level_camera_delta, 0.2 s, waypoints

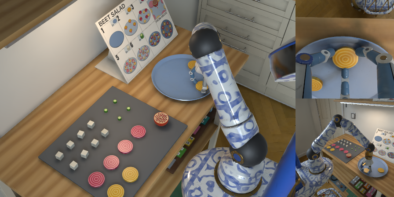R 238 1105 1061, 0 100 0, -90 0 -44, 51, tips 0 -32 146, 29 17 146, -29 18 146. Base. Camera 1127, 0 75 66, 100 0 0

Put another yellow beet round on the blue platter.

R500500500500500500505t500497500i503501500m497501500 B500500500
